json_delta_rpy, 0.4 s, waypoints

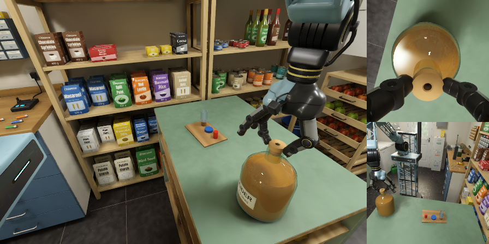R 768 136 253, -1 3 -100, -38 92 3, 34, tips 0 -30 175, 30 96 176, 0 27 178, -30 96 176. Camera 450 -172 550, 17 84 -52, 98 -22 -3

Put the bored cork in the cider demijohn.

{"arm": {"position": {"x": 0.0, "y": 0.2, "z": -8.3}, "grip": 0.13, "thumb": {"thumb_x": 0.0, "thumb_y": 19.4, "thumb_z": -6.7}, "index": {"index_x": 0.0, "index_y": -0.1, "index_z": 0.1}, "middle": {"middle_x": 0.0, "middle_y": -29.1, "middle_z": -10.9}, "ring": {"ring_x": 0.0, "ring_y": -0.1, "ring_z": 0.1}}}
